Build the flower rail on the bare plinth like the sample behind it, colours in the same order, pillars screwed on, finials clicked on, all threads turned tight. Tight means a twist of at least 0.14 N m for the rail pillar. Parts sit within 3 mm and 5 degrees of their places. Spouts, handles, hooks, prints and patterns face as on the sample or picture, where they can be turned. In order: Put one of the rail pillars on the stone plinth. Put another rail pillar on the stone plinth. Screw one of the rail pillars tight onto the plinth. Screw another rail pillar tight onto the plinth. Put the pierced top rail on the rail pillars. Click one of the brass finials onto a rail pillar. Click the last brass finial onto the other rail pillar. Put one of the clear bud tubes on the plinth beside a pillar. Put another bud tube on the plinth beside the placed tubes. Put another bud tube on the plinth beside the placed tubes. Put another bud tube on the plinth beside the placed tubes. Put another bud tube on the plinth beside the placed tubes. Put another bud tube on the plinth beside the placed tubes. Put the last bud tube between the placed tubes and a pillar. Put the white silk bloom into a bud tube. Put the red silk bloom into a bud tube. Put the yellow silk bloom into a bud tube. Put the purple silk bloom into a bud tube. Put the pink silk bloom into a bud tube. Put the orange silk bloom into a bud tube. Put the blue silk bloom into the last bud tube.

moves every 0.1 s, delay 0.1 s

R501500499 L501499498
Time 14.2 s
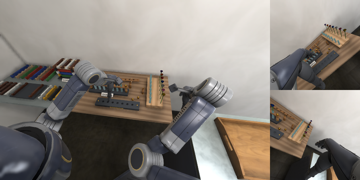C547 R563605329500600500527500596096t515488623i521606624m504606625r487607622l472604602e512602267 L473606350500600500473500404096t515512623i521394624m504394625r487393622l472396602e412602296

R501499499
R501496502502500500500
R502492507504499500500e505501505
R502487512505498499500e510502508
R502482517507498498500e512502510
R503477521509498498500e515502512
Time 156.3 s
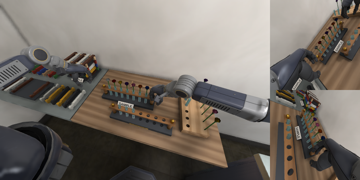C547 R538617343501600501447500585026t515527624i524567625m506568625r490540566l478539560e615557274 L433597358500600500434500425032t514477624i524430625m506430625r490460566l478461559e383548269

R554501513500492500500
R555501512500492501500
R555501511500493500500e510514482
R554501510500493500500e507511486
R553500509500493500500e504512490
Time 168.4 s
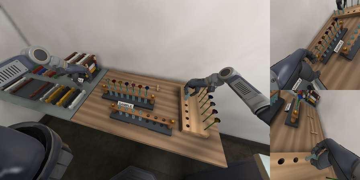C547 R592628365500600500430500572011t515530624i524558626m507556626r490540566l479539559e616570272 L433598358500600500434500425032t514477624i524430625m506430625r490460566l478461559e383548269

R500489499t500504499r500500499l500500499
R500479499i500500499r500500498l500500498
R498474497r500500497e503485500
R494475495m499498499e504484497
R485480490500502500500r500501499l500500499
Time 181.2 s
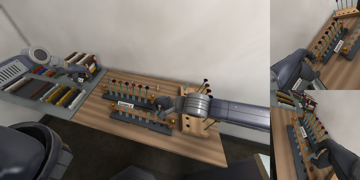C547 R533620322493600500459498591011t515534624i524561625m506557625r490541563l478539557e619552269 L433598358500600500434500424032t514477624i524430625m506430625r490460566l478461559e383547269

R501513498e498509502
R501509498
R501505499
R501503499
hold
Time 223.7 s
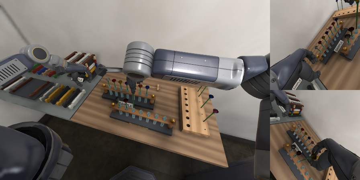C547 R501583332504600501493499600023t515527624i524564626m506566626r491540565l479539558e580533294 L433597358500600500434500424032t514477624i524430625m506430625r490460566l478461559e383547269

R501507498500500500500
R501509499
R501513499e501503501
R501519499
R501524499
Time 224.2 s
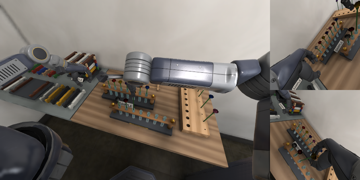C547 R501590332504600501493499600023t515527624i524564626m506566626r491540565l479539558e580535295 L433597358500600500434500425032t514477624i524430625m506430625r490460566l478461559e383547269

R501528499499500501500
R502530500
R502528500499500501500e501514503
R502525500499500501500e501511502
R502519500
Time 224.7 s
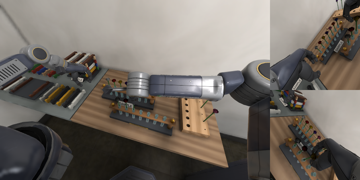C547 R501605332502600499493501600023t515527624i524564626m506566626r491540565l479539558e580543297 L433597358500600500434500425032t514477624i524430625m506430625r490460566l478461559e383547269

R501513499
R501507499500500501500
R501504499
hold
Rt500501500
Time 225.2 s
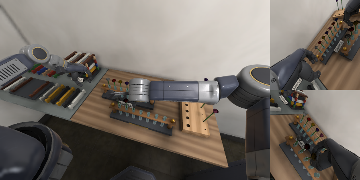C547 R501609332501600498493502600023t515528624i524564626m506566626r491540565l479539558e581546297 L433597358500600500434500424032t514477624i524430625m506430625r490460566l478461559e383547269

Rm500499499
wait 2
Rt500501500
Rt500501500i500501500m500500501
Rt500498500i500502500m500502500
Rt500497500i500503500m500503500
Rt500495500i500504500m500504500
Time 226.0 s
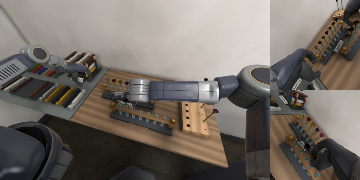C547 R501609332501600498493502600026t515526624i524566626m506567625r491540565l479539558e581546297 L433597358500600500434500425032t514477624i524430625m506430625r490460566l478461559e383547269

Rt500493500i500510500m500507500
Ri500508500m500506500r500500501l500500501
hold
hold
hold
hold
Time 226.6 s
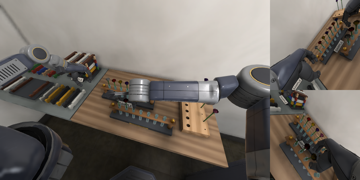C547 R501609332501600498493502600041t515519624i524575626m506575625r491540566l479539559e581546297 L433597358500600500434500425032t514477624i524430625m506430625r490460566l478461559e383547269

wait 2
R500498499
R500492499
R501483498
R504480500
R510483502500501500500e507488495
R520488506500502500500
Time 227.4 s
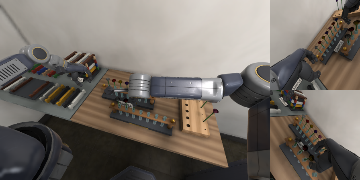C547 R502603333501600498493502600041t515519624i524575626m506575625r491540566l479539559e582542296 L433597358500600500434500425032t514477624i524430625m506430625r490460566l478461559e383547269

R532494511500504500500
R541498515500506500500t500501500i500499500m500499500
R547500517500508500500e530501485
R550500519500509500500e528500484
R550500519501510500500e525501484
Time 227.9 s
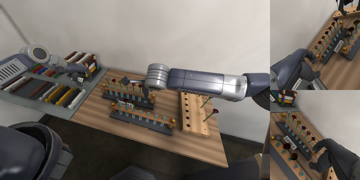C547 R519601340501600498502502600040t515519624i524574626m506574625r491540566l479539559e594541290 L433596358500600500434500425032t514477624i524430625m506430625r490460566l478461559e383547269

R550500518501511500500e523502484
R549500519500511500500e520502485
R550500519500512500500e516502487
R550501519501513500500e514502488
R550500519501513500500e512504490
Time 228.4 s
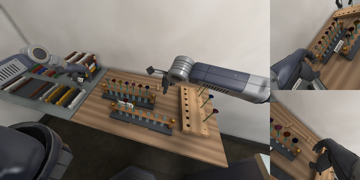C547 R546601351501600498523502597039t515520624i524574626m506574625r491540566l479539559e606542282 L433597358500600500434500424032t514477624i524430625m506430625r490460566l478461559e383547269

R549500519500512500500e509503492
R549500519500513500500e507504494
R549499519501513500500e505504496
R550499519501513500500e504505497
R550500519501512500500e501504500
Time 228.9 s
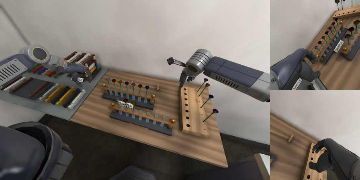C547 R576602363500600499548501588039t515520624i524574626m506574625r491540566l479539559e612545277 L433597358500600500434500424032t514477624i524430625m506430625r490460566l478461559e383547269

R549500519501511499500e499504502
R549499519501511499500e497506505
R549499519501510500500e495508508
R549499519501509500500e493508509
R546498518501508500500e490507512
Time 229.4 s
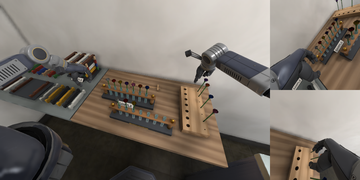C547 R603602375500600499565501576039t515520624i524574626m506574625r491540566l479539559e610548279 L433597358500600500434500424032t514477624i524430625m506430625r490460566l478461559e383547269

R541498516501507499500e487506515
R533499513500505499500
R524500509500503500500
R515500505
hold
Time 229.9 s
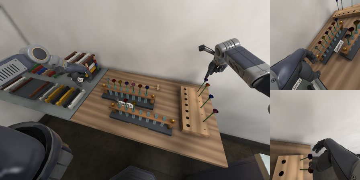C547 R621601382499600499572501570039t515520624i524574626m506574625r491540566l479539559e604550284 L433597358500600500434500424032t514477624i524430625m506430625r490460566l478461559e383547269

R501499499501500499500
hold
hold
hold
R500504499
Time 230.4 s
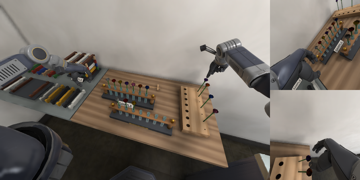C547 R622601383500600500572500570039t515520624i524574626m506574625r491540566l479539559e604550284 L433597358500600500434500425032t514477624i524430625m506430625r490460566l478461559e383547269

R501509498
R501514498501500500500
R501516498
R500516498
R500514498t500504500i500495500m500496500
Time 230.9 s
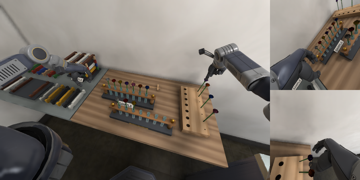C547 R622608383500600500572500570039t515520624i524574626m506574625r491540566l479539559e605554284 L433597358500600500434500424032t514477624i524430625m506430625r490460566l478461559e383547269

R500511498t500505500i500494500m500495500
R501507499t500505500i500494500m500495500
Rt500504500i500494500m500495500
Rt500504500i500494500m500495500
Rt500504500i500494500m500495500
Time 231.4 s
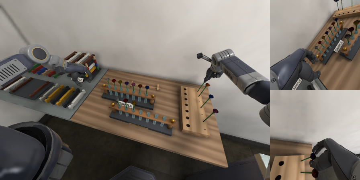C547 R622612383500600500572500570026t515526625i524566626m506567625r491540566l479539559e605556284 L433597358500600500434500424032t514477624i524430625m506430625r490460566l478461559e383547269

Rt500499500i500499500m500495500
R500500498t500499500m500495500
Rt500504499i499496499m500500499
R500498498
R500489498i500496499m500502500r499500499l500500499
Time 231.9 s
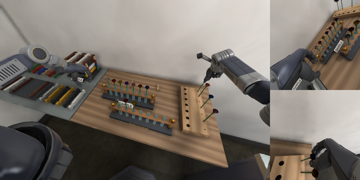C547 R622612383500600500572500570023t515525625i524563626m506562625r491540566l479539559e605556284 L433597358500600500434500425032t514477624i524430625m506430625r490460566l478461559e383547269

R500479499i500497499m500500501
R498475498m500499500r500500499e498486500
R494475497500499500500e498484501
R484479494500498500500
R472485490500496500500
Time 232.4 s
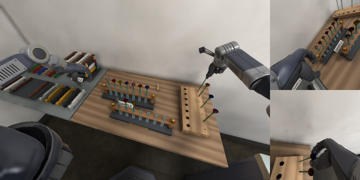C547 R620601382501600501571499570022t514526624i524563626m506563625r490540565l479539558e606549283 L433596358500600500434500425032t514477624i524430625m506430625r490460566l478461559e383547269

R461488486500494500500
R455488483500492501500
R452489481500491501500e506489492
R452489480500490500500e503488495
R452489479499489500500e502489495
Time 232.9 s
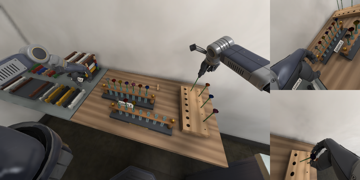C547 R597595374500600501561499579022t514526624i524563626m506563625r490540565l479539558e610543278 L433597358500600500434500424032t514477624i524430625m506430625r490460566l478461559e383547269

R453489478499488501500e501491496
R454489478499488501500e500492497
R454489477500487500500e499492498
R454489476500487500500e498491499
R455489476499487501500
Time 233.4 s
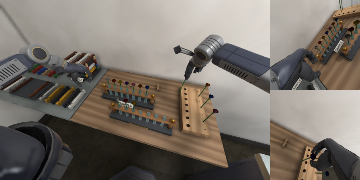C547 R571589362501600501541499591022t514526624i524563626m506563625r490540565l479539558e610537276 L433597358500600500434500425032t514477624i524430625m506430625r490460566l478461559e383547269

R454489476499487501500
R454489475500487500500
R455489474500487500500e492492505
R456490474500487501500e490491506
R455491474500488501500e487492508
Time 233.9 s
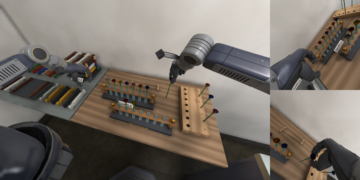C547 R546584349500600500518500598022t514526624i524563626m506563625r490540565l479539558e606534278 L433597358500600500434500424032t514477624i524430625m506430625r490460566l478461559e383547269

R455491473499489500500e485502514
R456491472499490500500e484508517
R457493473500491500500
R461495475500493500500
R466497477500494500500
